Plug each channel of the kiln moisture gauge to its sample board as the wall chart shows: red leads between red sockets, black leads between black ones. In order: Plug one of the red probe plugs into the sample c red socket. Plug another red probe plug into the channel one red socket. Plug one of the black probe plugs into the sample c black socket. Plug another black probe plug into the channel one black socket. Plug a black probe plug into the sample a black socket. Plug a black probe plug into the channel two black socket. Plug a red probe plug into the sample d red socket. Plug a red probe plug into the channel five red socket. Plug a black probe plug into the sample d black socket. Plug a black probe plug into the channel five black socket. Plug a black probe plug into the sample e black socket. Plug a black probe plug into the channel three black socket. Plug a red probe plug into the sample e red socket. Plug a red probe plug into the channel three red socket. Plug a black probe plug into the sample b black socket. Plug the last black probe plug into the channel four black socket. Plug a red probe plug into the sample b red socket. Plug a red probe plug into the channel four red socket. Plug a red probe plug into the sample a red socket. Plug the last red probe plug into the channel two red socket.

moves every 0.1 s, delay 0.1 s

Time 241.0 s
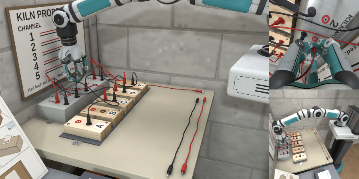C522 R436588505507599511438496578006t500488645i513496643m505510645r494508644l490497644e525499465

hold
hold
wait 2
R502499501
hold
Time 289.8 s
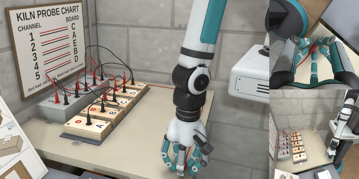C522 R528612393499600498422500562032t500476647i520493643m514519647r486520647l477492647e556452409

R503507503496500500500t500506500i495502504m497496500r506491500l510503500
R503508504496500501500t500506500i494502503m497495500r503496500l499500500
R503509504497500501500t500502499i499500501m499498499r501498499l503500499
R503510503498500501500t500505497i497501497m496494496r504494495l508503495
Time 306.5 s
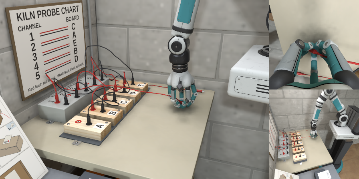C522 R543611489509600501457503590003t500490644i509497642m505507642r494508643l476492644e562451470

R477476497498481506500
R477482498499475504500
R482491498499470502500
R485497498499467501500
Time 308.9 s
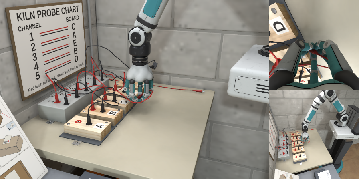C522 R500604485500600500495500400003t500490644i509497642m505507642r494508643l476492644e550456462

R492497504
R493496503t500510494i486505491l515505493
R494495503
R494496503t500508495i488504493m493490493r509489492l512504495
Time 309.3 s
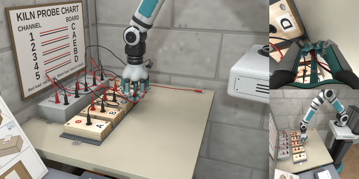C522 R497603487500600500494500400002t500490644i509497642m505507642r494507643l478493643e550457462

R496496503t500507496i490504494m494492494r507491493l509503495
R497494502t500509495i487504492m492490493r509489492l511503494
R499489501500501500500t500511493i485505490m491488490r510487489l514504492
R499479501500504500500t500511493
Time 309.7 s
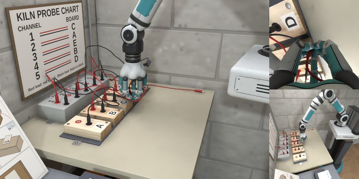C522 R495601488500600500494500400003t500490644i509497643m506507643r495507643l479494643e550456462

R498468501500509500500t500507497i491503495m494493495r506492494l508502497
R496455501499518499500
R492445502499526499500t500508496i490504494m494492494r507491493l509502496
R487443502499531499500i489504493m493491494r508490493l510503495
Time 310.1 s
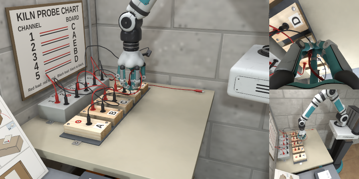C522 R492585488500600500474500403003t500490645i509497643m506507643r494507644l478493644e558448458

R482448502498532499500t500510494i486505492m492489492r509488491l513504494
R474458502498534498500t500512493i484505490m491488490r511486489l515504492
R468467502498535498500t500512492i484506489m490487489r511486488
R464473502498535499500
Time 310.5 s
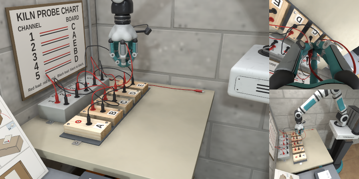C522 R484566489501600498435499424002t500490645i509497644m505507643r495507644l479494644e561446456

R463475502498536500500r511486488
R463479504498536500500
R462484507498536501500
R461490510498536501500
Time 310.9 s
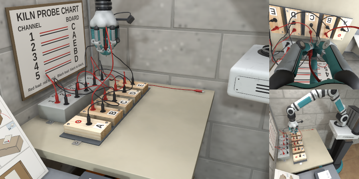C522 R465554490500600494403499475002t500491645i509497644m505507643r495507644l479494644e551453459

R461495512498536501500
R461497514498536502500
R463498516499536502500
R470499522499535502500
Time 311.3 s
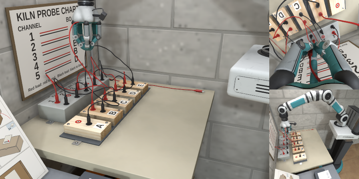C522 R449552495496600492403498523002t500491645i509497644m505507643r495507644l479494644e543463462

R478501530499534502500
R488504536499531502500
R497509539499527502500
R505516536500521502500
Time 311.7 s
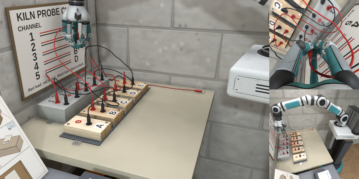C522 R438554509490599494430497571002t500491645i509497644m505507643r495507644l479494644e536478470

R511523531500515502500
R511528522500509501500
R509533514500505501500t500508496i490504494m494492494r507491493l509503496
R507537507
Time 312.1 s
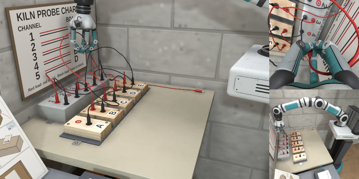C522 R442565521488599496446497584002t500491645i509497644m505507643r495507644l479494644e537481475

R505538503501500500500
R504537500i489504493m493491494r508490493l510503495
R504533500
R503524500
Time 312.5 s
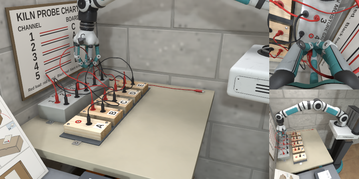C522 R443580522488599497446496584003t500490645i509497644m506507644r494507644l479494644e535486477

R502515500t500509495
R502506500i488504493
hold
hold
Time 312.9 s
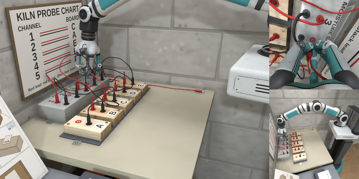C522 R443588522488599497446496584003t500490645i509497644m505507644r494507645l479494644e534489477

Rm493490493l511503495
hold
hold
R502498500r508489492
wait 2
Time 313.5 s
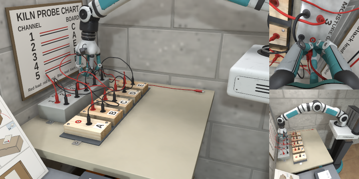C522 R444588522488599497446496584003t500490645i509497644m505507644r494507645l479494644e534488477

hold
R501499500t500515491i481507487m488485487r513483486l518505490
R500501499500500499500t500518488i477508483m486481483r515480482l522507487
R499503499i477508482m486481482r515480481l523507486
R499504499500500498500t500518488i477508482
R499503498500500498500
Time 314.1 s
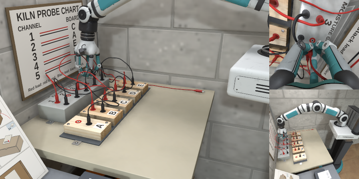C522 R443589522489599497446497584001t500491645i508497644m505507644r495506645l479494644e533491477

R499503498500500498500r515480481
R499504499
R499504499500500498500
R499503499
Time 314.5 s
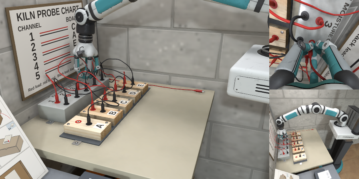C522 R442591521492600497446498584001t500491645i508497644m505506644r495506645l479494644e531496477

R499503498501500498500
R499503498
R500504499500500499500
R501504500
